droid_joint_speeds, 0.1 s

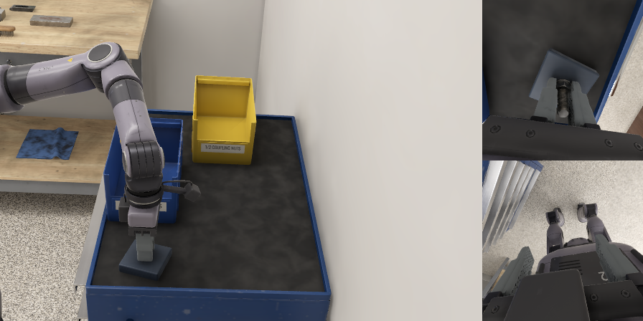R joints 129 0 -78 85 -51 102 -86, 273 49 245, 0 0 -100, 0 -100 0, 94. L joints 116 39 -124 76 -67 79 73, 530 304 36, 1 0 -100, 70 -72 1, 20. Torso joints 370. Camera 1236 -267 858, -54 63 -55, 73 68 7

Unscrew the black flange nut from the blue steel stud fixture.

[-0.01, 0.01, -0.01, 0.05, -0.01, -0.03, 0.02, 0.00, -0.14, 0.10, 0.31, 0.00, -0.18, 0.17, 1.80, 1.00, 0.011]
